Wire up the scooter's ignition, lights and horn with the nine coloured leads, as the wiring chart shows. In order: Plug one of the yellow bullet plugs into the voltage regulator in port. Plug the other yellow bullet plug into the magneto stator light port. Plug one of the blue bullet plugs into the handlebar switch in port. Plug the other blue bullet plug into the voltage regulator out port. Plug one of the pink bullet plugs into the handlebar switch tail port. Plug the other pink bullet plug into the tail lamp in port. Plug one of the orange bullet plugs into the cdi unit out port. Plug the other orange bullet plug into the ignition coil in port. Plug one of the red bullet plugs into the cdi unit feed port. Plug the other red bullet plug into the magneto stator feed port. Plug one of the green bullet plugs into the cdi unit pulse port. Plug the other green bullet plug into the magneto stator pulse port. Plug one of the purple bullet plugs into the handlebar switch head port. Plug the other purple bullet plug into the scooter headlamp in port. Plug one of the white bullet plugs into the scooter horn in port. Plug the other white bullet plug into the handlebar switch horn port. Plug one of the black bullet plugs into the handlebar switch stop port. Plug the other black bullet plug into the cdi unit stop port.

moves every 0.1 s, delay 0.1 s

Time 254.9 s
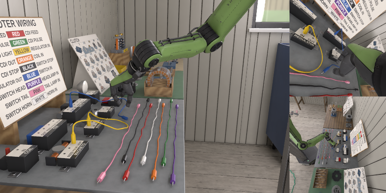C517 R479576483507596526408496540010t515529624i515565625m506544574r490540566e557520505

R495492518502494507500
R493488528503491509500
R492486534504488509500
R490487538504486508500
R489489540504486506500
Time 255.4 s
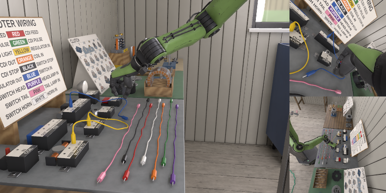C517 R475570496490594531405482525010t515529624i515565625m506544574r490540566e558507518

R489491538504487502500
R490493533504488500500
R492495527504490498500
R494496521503493497500
R497498512502496498500
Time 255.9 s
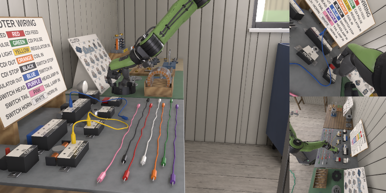C517 R469566514481592534402479502010t515529624i515565625m506544574r490540566e549480529

hold
R501500501
hold
hold
Rt500496501i499506502
Rt499483502i499516502
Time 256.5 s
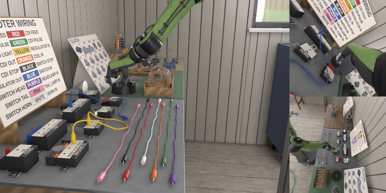C517 R468566516481592535402480499010t515529624i515565625m506544574r490540566e547475529

Rt500473502i499528501
Rt501466498i500528499
Rt501476496i501520497
Rt500487497i501512497
hold
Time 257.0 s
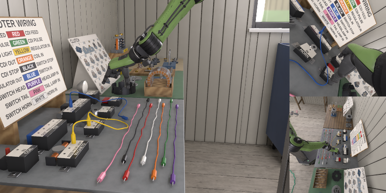C517 R468566516482592535402480500063t516493625i515598626m506544575r490540566e547475529

hold
Rt500499500 B500500501
B499500510
B497500527
R499499498 B494500544
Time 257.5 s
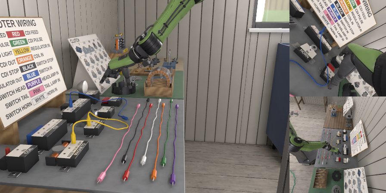C517 R468566514481592535402480499071t515487623i515604624m506544575r490540566e546475528

B493500555
R501500498500500500500 B493500560
B493500560
B494500554
B496500543
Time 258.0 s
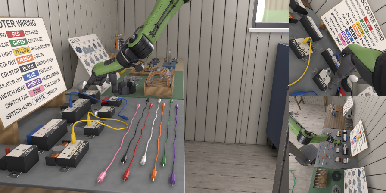C517 R457566482474592530404480479071t515488623i515604624m506544575r490540566e532476512

B498500528
R500499501
R500499502
hold
hold
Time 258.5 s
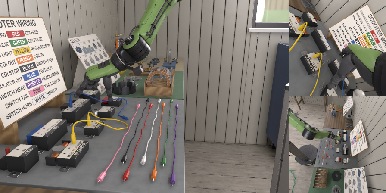C517 R455566468472592528406480470071t515488623i515604624m506544575r490540566e526475504

hold
R498503501498497498500t500508501i500494501 B500500500
R496505503496494496500t500514501i500488501
R496507506495493493500t500514501i500488500
R497508506494492491500i500493498
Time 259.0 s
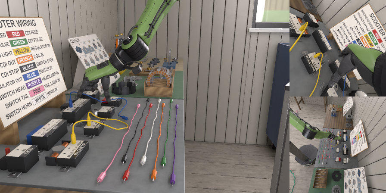C517 R454567468474593524407483467061t515494624i515597626m506544575r490540566e525473503

R500508506492492489500i500491487
R503508507491492488500t500501497i501488482
R506507508491493488500t500506493i501490486
R511506508490494487500t501511485i501490494
R516506509489495486500t501510484i501490499
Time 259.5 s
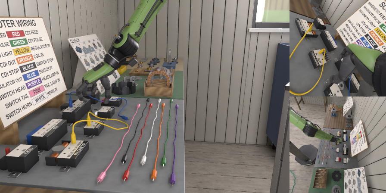C517 R455572472491599508411495456039t515507622i516577609m506544575r490540566e523469502

R520506510488495487500t500509489i500495500
R525507512487496487500t501509496i501495500
R529508513487497488500t501511499
R531512515488499491500t500500499i501497499m500500499r500500499
R530515516490501494500t500498500i500498500m501500500r500499500
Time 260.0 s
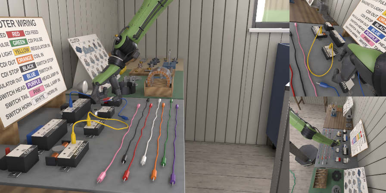C517 R468575477515598486415505448017t517524607i518567608m506544574r490540566e527473505

R526515514492502496500t500501500r500499500
R520513511494503498500r500500501
R511508506496502499500t501505500r500501500
R504502502t500501499i500498499
Rt500504498i501495498m500500498r500500497
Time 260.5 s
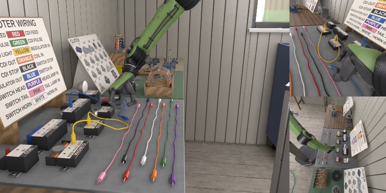C517 R480582483521594472413504450013t517526607i518565608m507544574r490540566e536482511

Rt500500499i500499500m499500500r500499500
R500501499t500501501i499503501r500500501
R501506499502502502500m500500501
R501513498503504504500i500502500
R501518498502505506500
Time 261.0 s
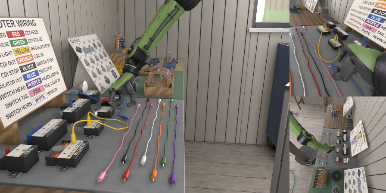C517 R480583483519594472413504451011t517528606i517565608m506544574r490540566e536482511

R501520498502505507500
R500518499501504507500
R500514499500503505500
R502508500499502502500
R503502500497502499500t500501500
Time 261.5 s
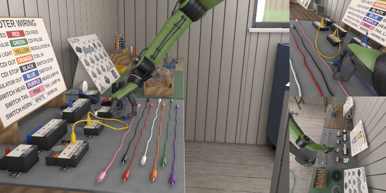C517 R480592482507596474409495458011t517528607i518566608m506544574r490540566e543492512

R504502500493503497500t500502500i500497499r500500499
R504502501489505496500t501505499i501494498m500500497r500500497
R504502501487507496500t501508497i501492496
R503502500486508496500t501507497i501493497m500500497r500500497
R501503499490506497500t500495502i499503502m500500502r500500502
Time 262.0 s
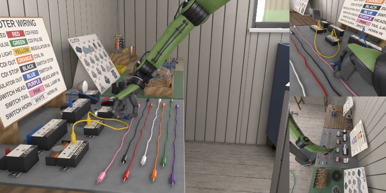C517 R481593482509591460406495466002t517535604i518560605m507544572r490540564e546496511

R500503498496503499500t501493503i499505503
Rt501492504i499505503
R501503499t500499503i500497501m500500501
Rt500501502
Rt500502501i501494499
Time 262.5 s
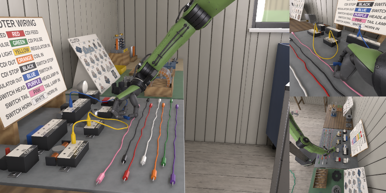C517 R481593482509587452404494471005t518533605i518563608m507544574r490540566e547499510

Rt499502501i501494500
Rt499499501i500498499
Rt500504499i501494497m500500498r500500498
Rt500508497i502491495m500500497r500500497
Rm500500497r500500497
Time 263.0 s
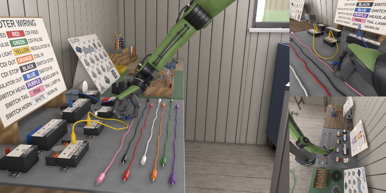C517 R482593482509587452404494471001t519535605i518558608m507543573r490540565e547499510

Rm500500497r500500497
R500499498499499499500t500508497i501492496m500500497r500500497
R500494498499498498500m500500497r500500497
R499488499499497497500t500509497i501491496m500500497r500500497
R500482500498496495500t500506498i501494498m500500497r500501497
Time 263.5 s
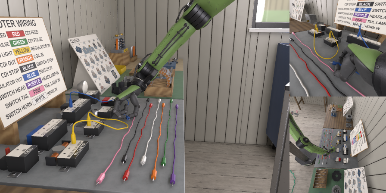C517 R482592481511587452405495470000t519535605i519557607m507544568r490541560e546498510

R500475500497494494500t499503499i500496499m500500497
R500473500496493493500
R500482500497495495500i501496497m500501498r500501499
Rt500504498
hold
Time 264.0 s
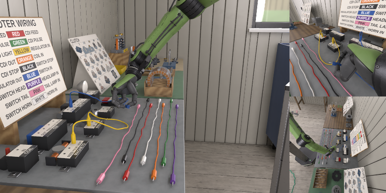C517 R482581482524583450408503462001t518535606i518557608m507544564r490542557e540489511

hold
R495494497503496502500
R488489494507493503500
R483485490510491504500
R481485489512490504500
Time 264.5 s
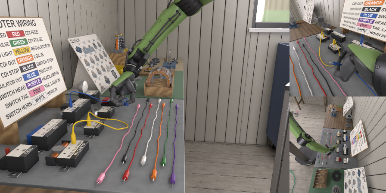C517 R480579481525586455410503457001t518535606i519557608m507545563r490542557e538486511

R479487488513491506500
R477490489514492509500
R477493491514493510500
R479495492514494511500
R480497494514496511500
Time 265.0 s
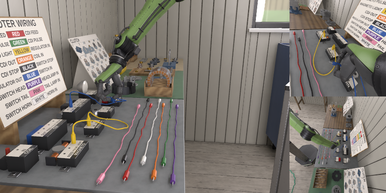C517 R468573476518596480417504444001t518535606i519557607m507545563r490542557e527473506

R481498495514497512500
R483498497514497512500
R485498498514497512500
R487498499514497512500
R489497499514497512500
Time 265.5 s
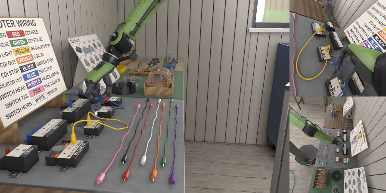C517 R458572475497600506421501439001t518535606i519557607m507545563r490542557e522468501

R490495500514498511500
R491494501514498511500
R492493502514498511500
R493492503515499511500
R494490504515499511500
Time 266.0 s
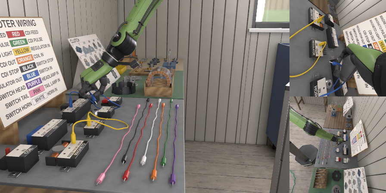C517 R451569476476592531423501436001t518535606i519557607m507545563r490542557e521467500

R495489505515499510500
R497487506516500509500t501505498i500497499
R498486507516501509500
R498485508516501509500i500496499
R499484509517501508500t501504498
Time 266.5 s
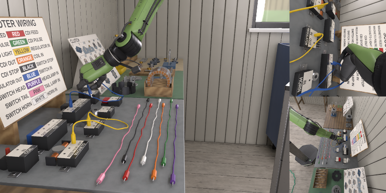C517 R448562480460573555423505437001t518535606i518557608m507545563r490542557e521467500

R500483510517502507500
R501481510517502506500
R501480510518503505500
R502481510517503504500i501496498
R503483510515504503500t500505497i501495497r500501500
